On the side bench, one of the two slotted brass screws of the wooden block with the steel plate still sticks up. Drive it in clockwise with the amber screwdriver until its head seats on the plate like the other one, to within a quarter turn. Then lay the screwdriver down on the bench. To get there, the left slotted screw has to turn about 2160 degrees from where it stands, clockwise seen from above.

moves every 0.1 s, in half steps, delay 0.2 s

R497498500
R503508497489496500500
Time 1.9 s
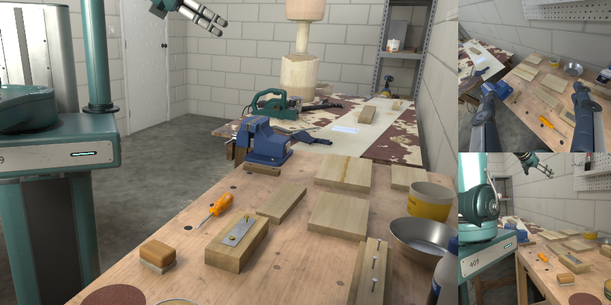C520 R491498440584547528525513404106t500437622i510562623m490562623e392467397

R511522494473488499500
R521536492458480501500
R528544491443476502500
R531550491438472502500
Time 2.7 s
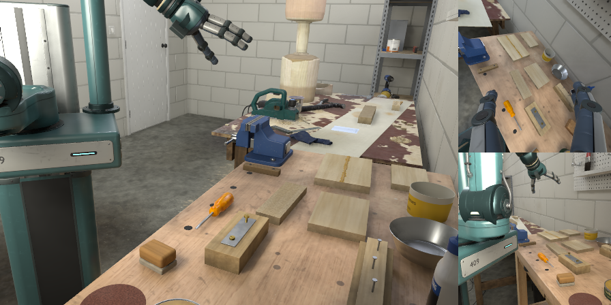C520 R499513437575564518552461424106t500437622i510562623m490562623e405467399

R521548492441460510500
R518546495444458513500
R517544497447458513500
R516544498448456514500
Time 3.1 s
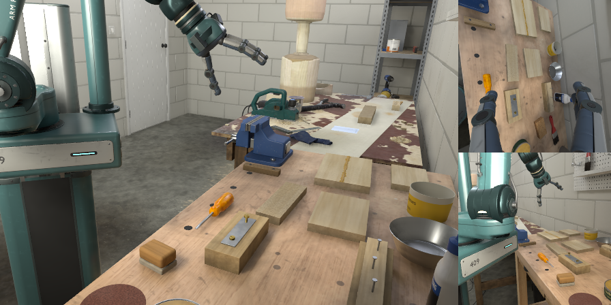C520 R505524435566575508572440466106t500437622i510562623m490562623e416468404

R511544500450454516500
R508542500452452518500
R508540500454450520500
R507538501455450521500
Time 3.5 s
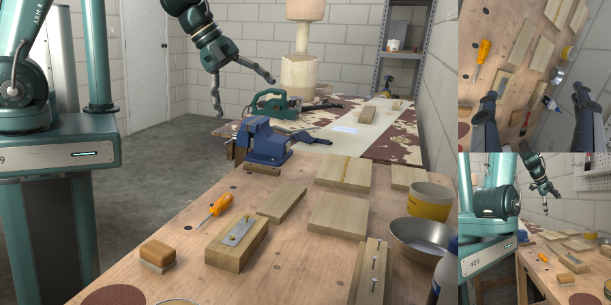C520 R508534435555583498583446516106t500437622i510562623m490562623e427470409

R506536503457450523500
R502536504460448525500
R499536504461448527500
R497534506463448528500
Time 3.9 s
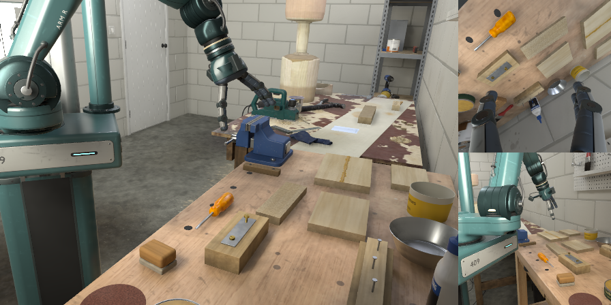C520 R510543435543590488575473560106t500437622i510562623m490562623e436473415

R496532504466446531500
R495530506470446532500
R492530506471446533500
R489528509473444535500
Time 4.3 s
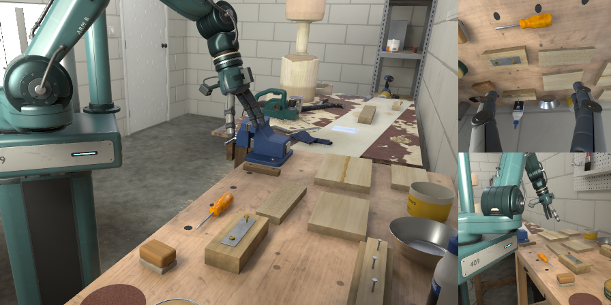C520 R510551435528593478546507589106t500437622i510562623m490562623e445476421

R488526510476444535500
R486526509477446536500
R483524509480446539500
R482522510481446540500
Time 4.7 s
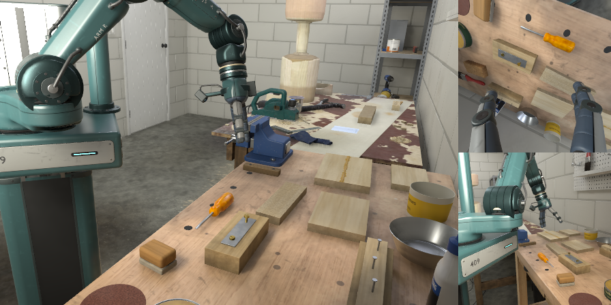C520 R508557437515594468501532595106t500437622i510562623m490562623e452480427

R479522511483446542500
R479520511486446544500
R478518512489446544500
R475516512492448547500
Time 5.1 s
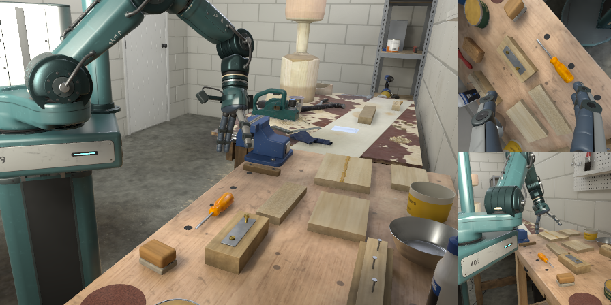C520 R504563439500591459453537580106t500437622i510562623m490562623e458485434

R474514514493450548500
R475512512496454543500
R476510511497460538500
R482508505498472528500
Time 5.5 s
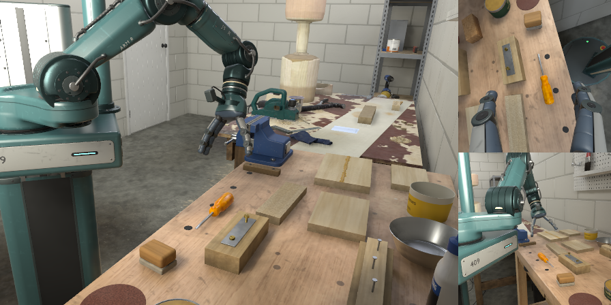C520 R499566442486586451417517552106t500437622i510562623m490562623e463489441

R489504503499482518500
R493502502
R497500500500498503500
hold
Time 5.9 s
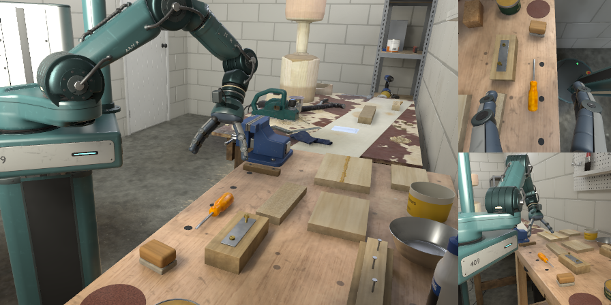C520 R495568444480582446406500535106t500437622i510562623m490562623e465492445

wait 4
R496498499
hold
hold
R499504499t500501500i500499500m500499500
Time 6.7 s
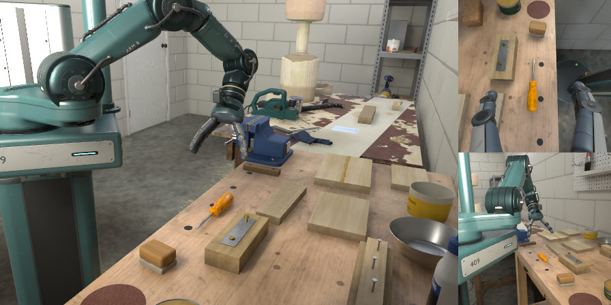C520 R495568444480582446406500535106t500437622i510562623m490562623e465492445

R503526500497504500500t500509500i500491500m500491500
R510550504496508502500t500512500i500488500m500488500
R514566505494510503500t500511499i500489499m500489499
R514570505496510502500t500508499i500490499m500490499
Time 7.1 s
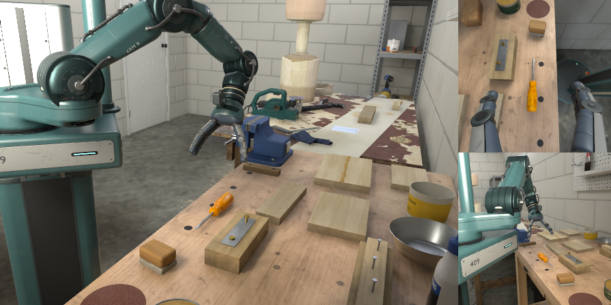C520 R495570444479581446407500536106t500439623i510560624m490560624e467494446

R509558503497508500500t500507500i500489500m500489500
R501542501t500506500i500488500m500488500
R499528499t500506500i500489500m500489500
R497516497499500499500t500507500i500495500m500495500
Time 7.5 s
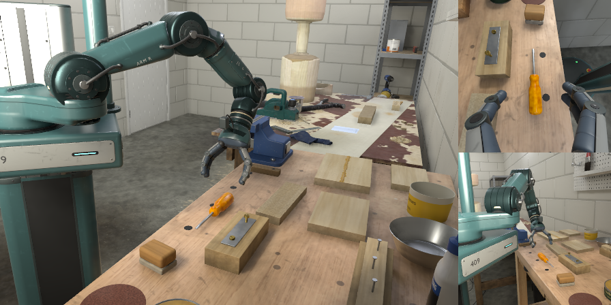C520 R499584445473579445410500543079t500452622i510545623m490545623e474505450

R499508499t500508500i500496500m500496500
Rt500503500i500499500m500499500
Rt500503500i500493499m500493499
Rt500500499i500499500m500499500
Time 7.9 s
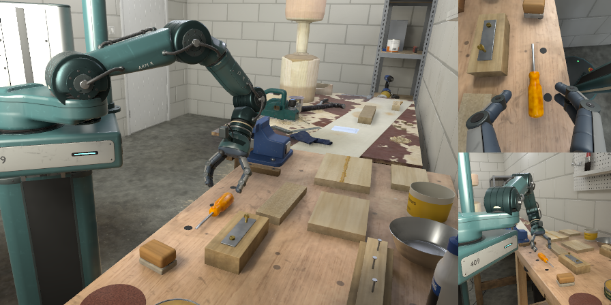C520 R499589445474579444410501543062t500460622i510536623m490536623e475508451

Rt500503500
R497514500t500503500
R497532500
R499540499
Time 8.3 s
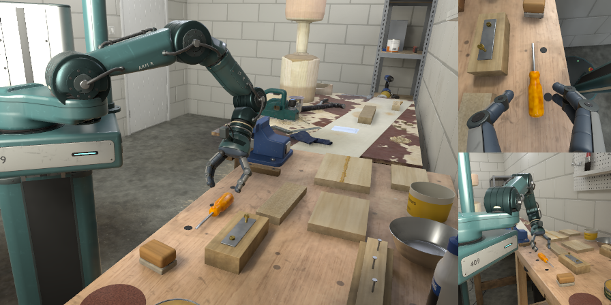C520 R499589445474579444410501543056t500462622i510533623m490533623e475508451

R499540499
R499532499
R497522497
R496512499
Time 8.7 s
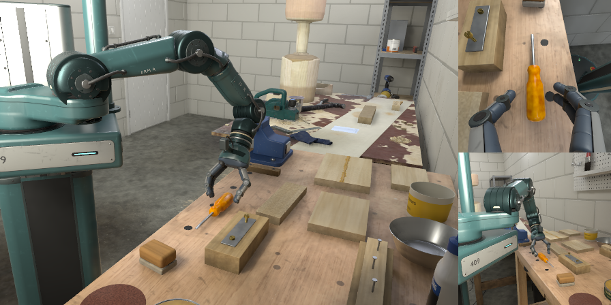C520 R499597445474579444410500543055t500464622i510534623m490534623e477514453

hold
hold
R499500499t500502500i500497500m500498500
Rt500511500i500489500m500489500
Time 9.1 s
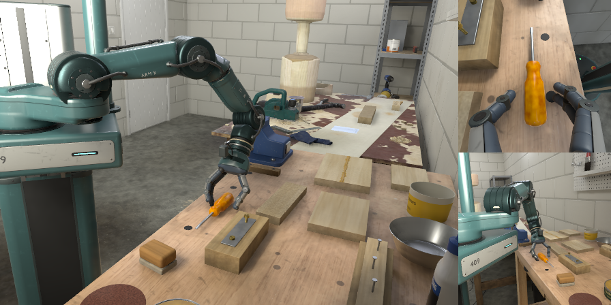C520 R499600445474579444410500543055t500465622i510534623m490534623e477516453

Rt500512500i500488500m500488500
Rt500512500i500488500m500488500
Ri500495500m500488500
Rt500505500i500495500m500495500
Rt500505500i500496500m500495500
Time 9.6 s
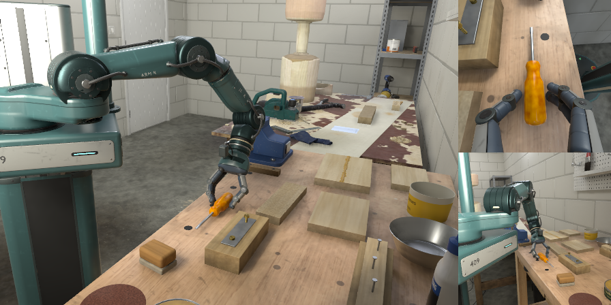C520 R499600445474579444410500543034t500476622i510523623m490526623e477516453

Rt500504499i500497499m500497499
Rt500513495i500490497m500489497
Rt500522490i500482493m500481493
Rt500524489i500481493m500480493
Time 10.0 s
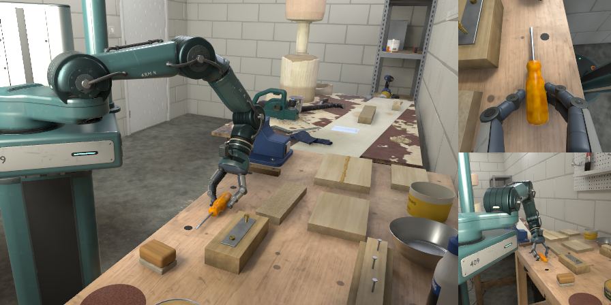C520 R499600445474579444410500543026t500480622i510520623m490522623e477516453

Rt500524489i500480493m500479493
hold
Rt500523489m500480493
Ri500481493m500481493
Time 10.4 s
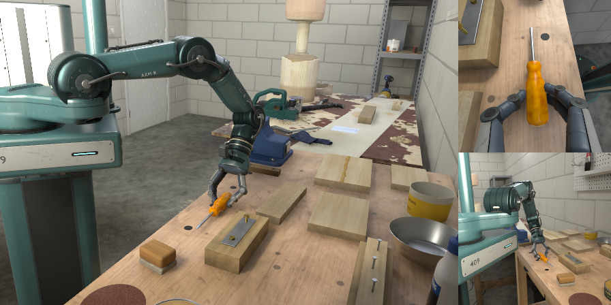C520 R499600445474579444410501543023t500482621i510518623m490520623e477516453

R497500500t500522490i500482493
R495482511501488501500
R490462529501472501500t500521491i500483494m500482494e475472518
R483462544500456500500t500517493i500486495m500486495e461472529
R479476554499442499500t500515494i500487496m500487496
R476488554500436500500t500518493i500486495m500485495
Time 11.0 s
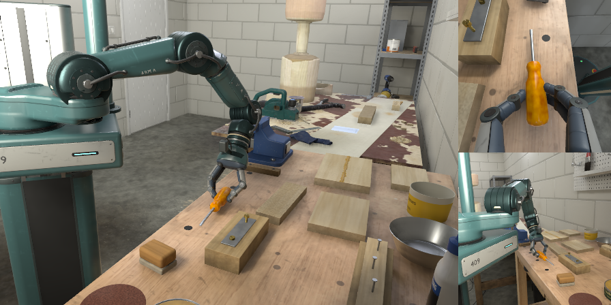C520 R498596448479579442406500534023t500482621i510518623m490520623e474513455

R477496547500436500500t500520492i500484495m500483494
R480498536500436500500t500521491i500483494m500482494
R480498525500436500500
R482502516500436500500t500520491i500484494m500483494
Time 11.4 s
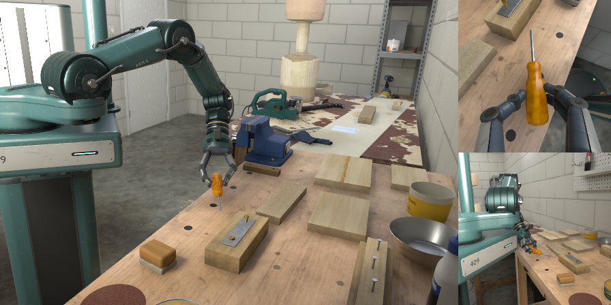C520 R495593460508579439401500488023t500482622i510518623m490520623e463507463

R488506510500438500500
R492512503500440500500
R496522499501446501500
R496526496501462501500
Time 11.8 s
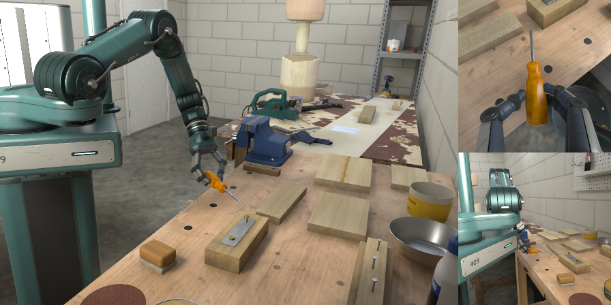C520 R492594465536578449418500443023t500482622i510518623m490519623e454503464

R498526496500480500500t500519492i500485495m500484494
R498516496
hold
R499500499
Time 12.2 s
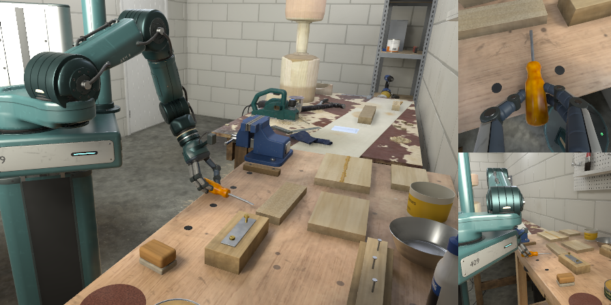C520 R491599465549579462438500421023t500482622i510518623m490519623e450504462

hold
Rt500517494i500487496m500486496
Rt500507498i500494499m500494499
Rt500499500i500501500m500501500
Rt500498500i500502500m500502500
Rt500497500i500503500m500503500
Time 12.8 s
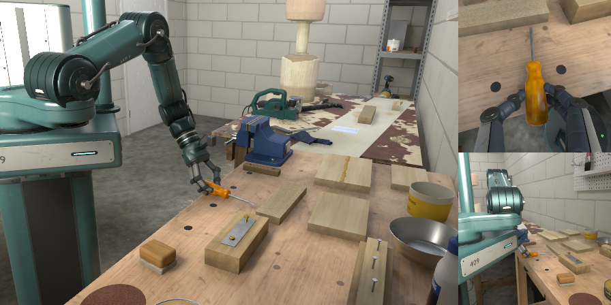C520 R491600465549579462439500421023t500481622i510518623m490520623e450504462

Rt500496500i500503500m500503500
Rt500491500i500508500m500508500
Rt500493500m500509500
R497500497500498500500m500509499
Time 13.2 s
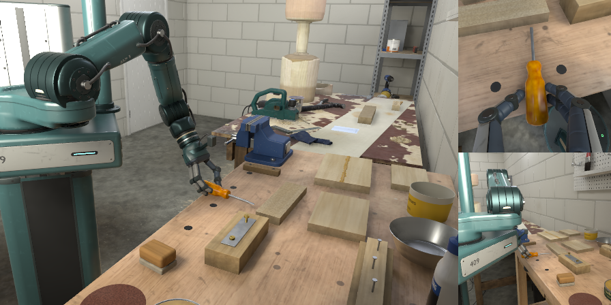C520 R492600465549579462439500421030t500478622i510522623m490522623e450504462

Rm500507499
hold
R499498499490500488500m500500501
R496496499477498472500m500497501
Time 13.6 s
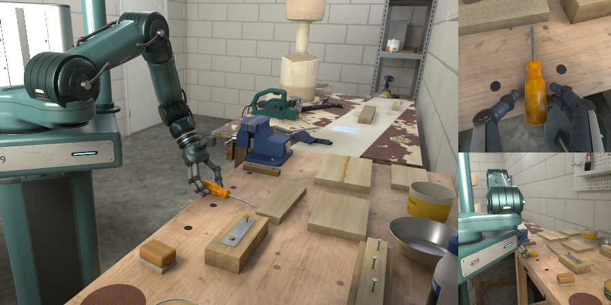C520 R491600465549579462439500421044t500471622i510528623m490531623e450504462

R494494500468494461500m500496500
R493494502462492456500m500497500
R494498500459492456500
R496504499456494462500
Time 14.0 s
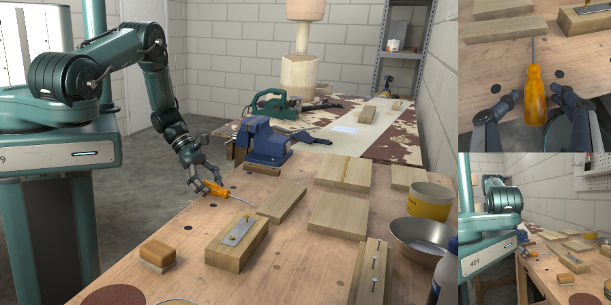C520 R491599465562562453441498420044t500471622i510529623m490531623e446511469

R497510497455494466500
R499516499457494470500
R499516499465496478500
R497514497477498487500
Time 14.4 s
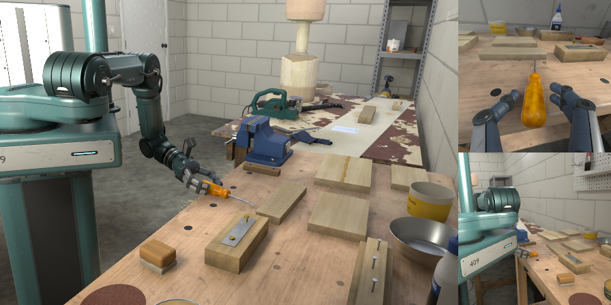C520 R491599465578524442443488419043t500471622i510529623m490529623e442531481

R498508496490500493500e500534494
hold
R500504494499500501500t500499500
hold
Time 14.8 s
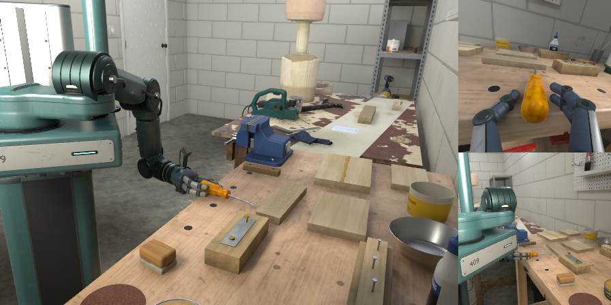C520 R491601465581503441443480421043t500471622i510529623m490529623e441544483

R498502496t500502500i500498500m500498500
Rt500510500i500489500m500489500
Rt500512500i500488500m500488500
Rt500511500i500489500m500488500
Rt500506499i500495499m500495499
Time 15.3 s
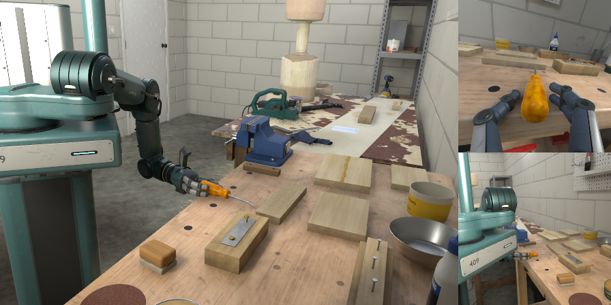C520 R491601465581503441443481420039t500473622i510526623m490526623e441544483

Rt500514494i500489496m500490496
Rt500524489i500482493m500483493
Rt500525487i500481492m500482492
Rt500525488i500479492m500482493
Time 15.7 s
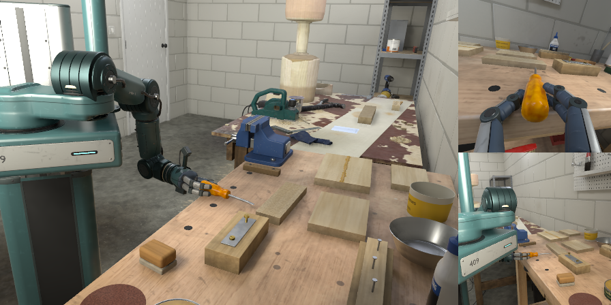C520 R491601465581503441443480420022t500481622i510518623m490517623e441544483

Ri500479491m500482493
hold
hold
R498470490508500500500
R497438483520500499500
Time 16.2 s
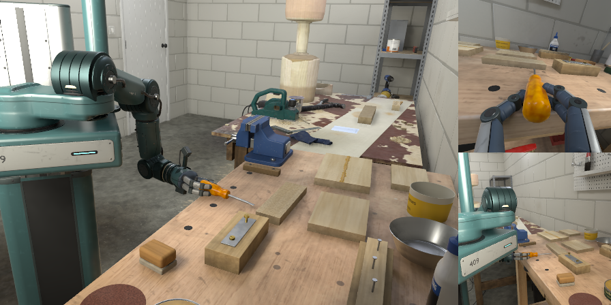C520 R491601465581503441443480421020t500483621i510518623m490516622e441544483

R495422473539498496500t500522490i500481492m500484494
R492420465558500494500t500518493i500483494m500487496
R492420459566504494500t500520491i500481493m500485495
R495424459566506494500t500523489i500479491m500483493
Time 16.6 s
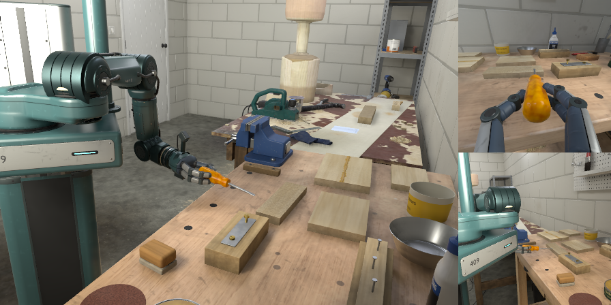C520 R490589461582515444443499418020t500483621i510518623m490516622e440529479

R499428458566510497500t500524488m500482493
R502432458566514499500e487396391
R504434455565518501500e485408387
R506436453564520502500
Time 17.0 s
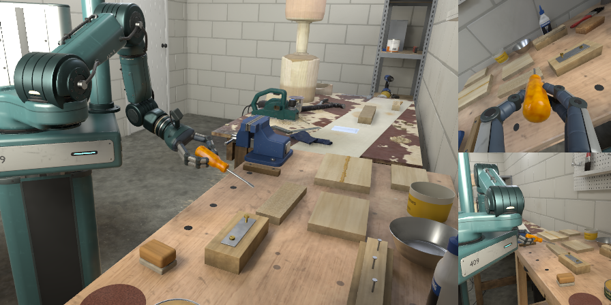C520 R489573453579539453440541432020t500483621i510518623m490516622e437501461

R510440454562526504500
R513446454560530507500
R516452454557532510500
R517456453557534512500
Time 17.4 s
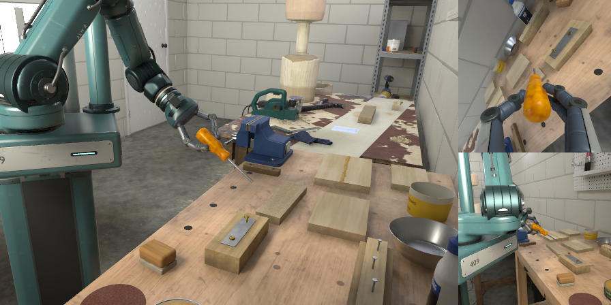C520 R491560443571561465430564469020t500483621i510518623m490516622e433481436

R518462454554538515500
R521468454550542517500
R526476455546544518500
R527482457542546520500
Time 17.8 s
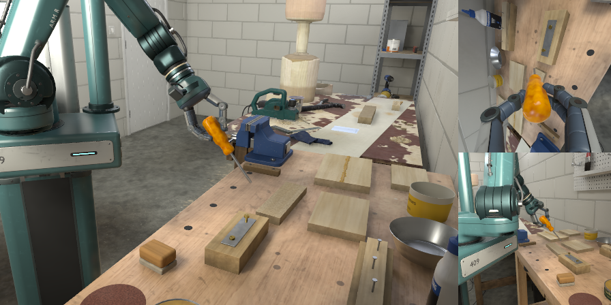C520 R495552433555580477421559518020t500483621i510518623m490516622e428472417

R528488458539550523500
R528494458536552526500
R531500458531554529500
R533504459525554529500
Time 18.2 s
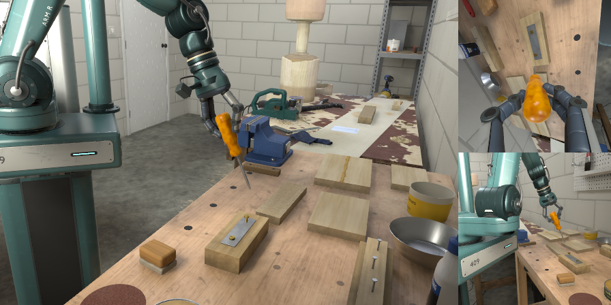C520 R501549423535593488429534561020t500483621i510518623m490516622e432471410

R534512464519554529500
R530516468515552528500
R522516477509538522500
R512514484505524513500
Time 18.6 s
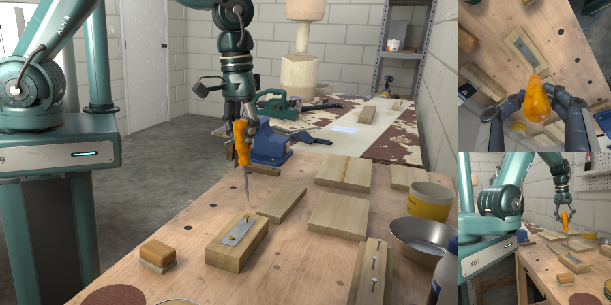C520 R509551415510599497455507589020t500483621i510518623m490516622e446476408

R503514491502512504500
R497512500
R496506502500500500500
hold
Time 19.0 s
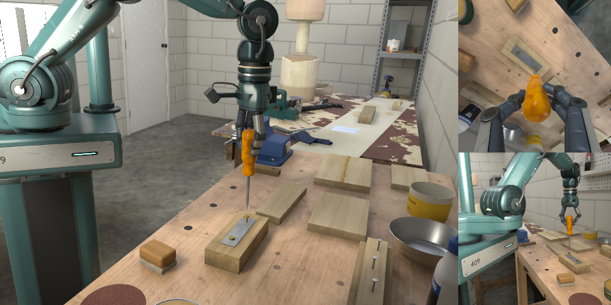C520 R511555412501600500470500595020t500483621i510518623m490516622e455481407

hold
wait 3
R496498504
hold
hold
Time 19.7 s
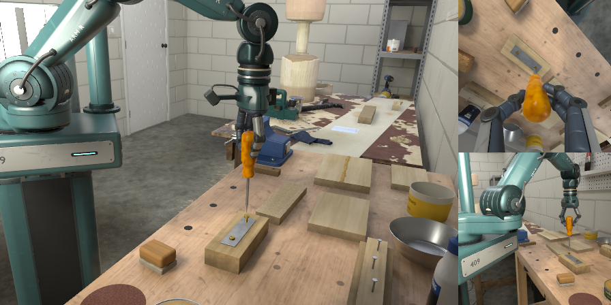C520 R511555412501600500470500595020t500483621i510518623m490516622e455481407

Rt500523489i500478491
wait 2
R497502503
R499506504
R499508504
hold
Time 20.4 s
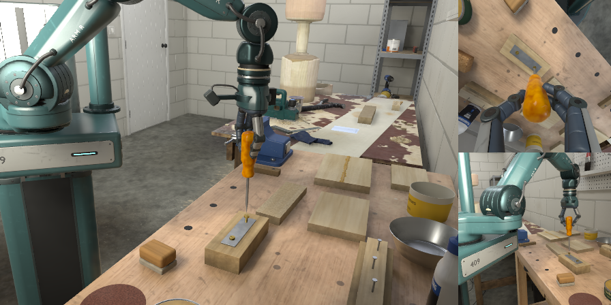C520 R511556412501600500470500595020t500483621i510518623m490516622e455481408

R496500502
hold
hold
hold
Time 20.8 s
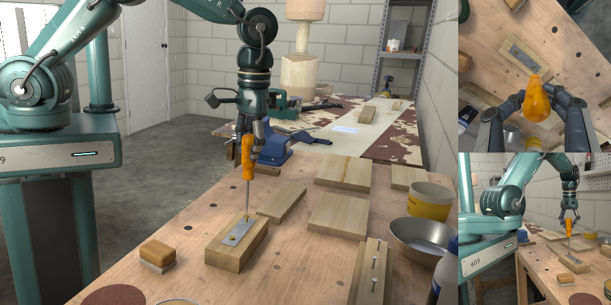C520 R511557413501600500470500595020t500483621i510518623m490516622e456482408

R497504500
R497510500
hold
hold
hold
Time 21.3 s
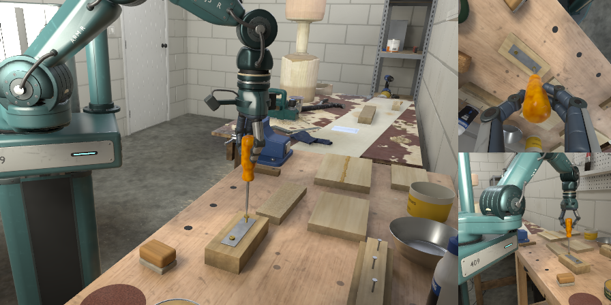C520 R511558413501600500470500595020t500483621i510518623m490516622e456482408

R497498500
R497492500
R497490500
R497490500
hold
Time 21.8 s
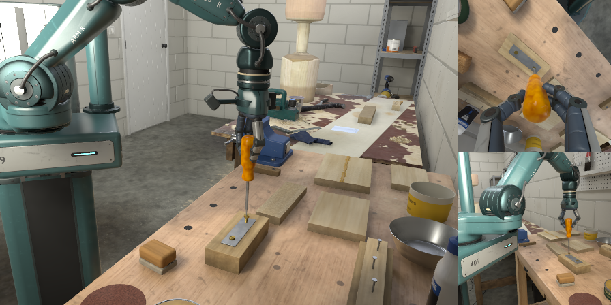C520 R511557413501600500470500595020t500483621i510518623m490516622e456482408

hold
hold
R497502503
R497504503
hold
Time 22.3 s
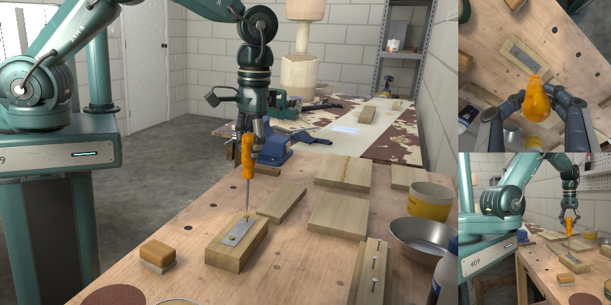C520 R511556412501600500470500595020t500483621i510518623m490516622e455482408

hold
Ri500477490
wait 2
R497504500
R496510499
hold
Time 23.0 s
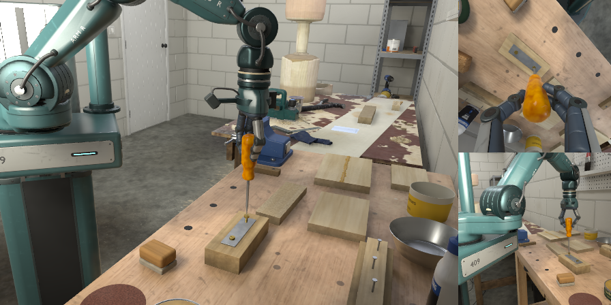C520 R511557413501600500470500595020t500483621i510518623m490516622e456482408

R496500502
hold
hold
R497504500
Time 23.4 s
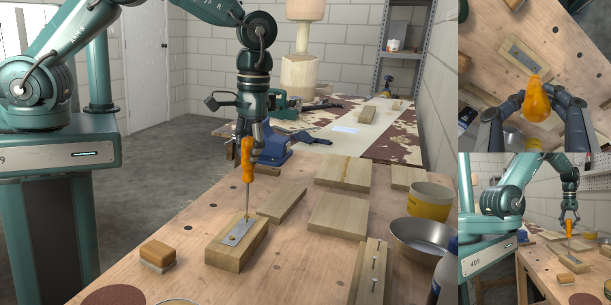C520 R511558412501600500470500595020t500483621i510518623m490516622e456482408

R496508499500502500500
R494508500500518500500
R494506500501542501500
R497508500501574501500
R499508499500600500500
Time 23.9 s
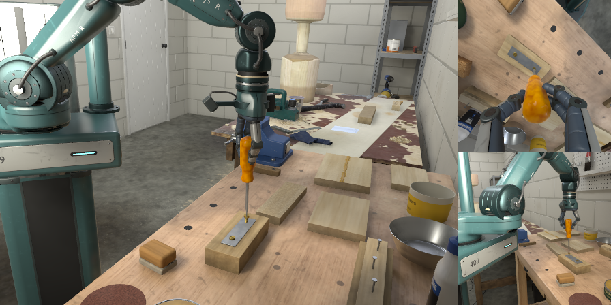C520 R511558412501600500479500598019t500483621i510518623m490516622e456482408

R496506499500612500500
R496506499501616501500
R499508499501618501500
R497506500500618500500
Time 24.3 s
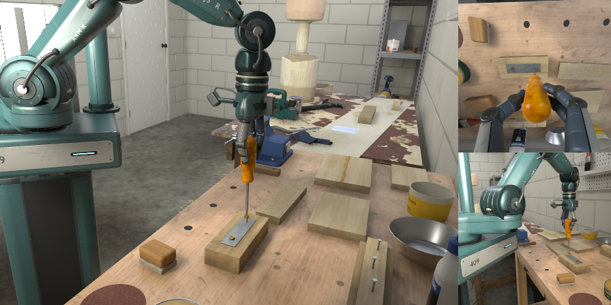C520 R511558412501600500550500587019t500483621i510518623m490516622e456481408

R497506500500616500500
R497508497501616501500
R496508499501618501500
R496506499500618500500
